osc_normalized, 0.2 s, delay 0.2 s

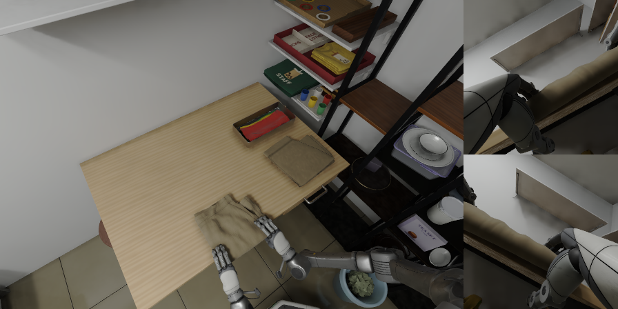R 568 -110 -19, 90 14 -40, 41 0 91, 71, tips 12 7 134, 25 95 135, 7 94 135, -11 96 131. L 570 91 -20, 90 -16 -40, -41 0 -91, 72, tips 11 -7 134, 25 -95 136, 7 -95 136, -12 -95 132. Base. Camera 366 203 1087, 45 -33 -83, -57 -82 2

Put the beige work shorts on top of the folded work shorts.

[-0.028, 0.001, -0.005, 0.000, 0.000, 0.000, -0.37, 0.000, 0.000, 0.000, 0.000, 0.000, 0.000, 0.000, 0.000, 0.000, 0.000, 0.000, 0.000, -0.030, -0.003, -0.004, 0.000, 0.000, 0.000, -0.36, 0.000, 0.000, 0.000, 0.000, 0.000, 0.000, 0.000, 0.000, 0.000, 0.000, 0.000, 0.000, 0.000, 0.000, 0.000]
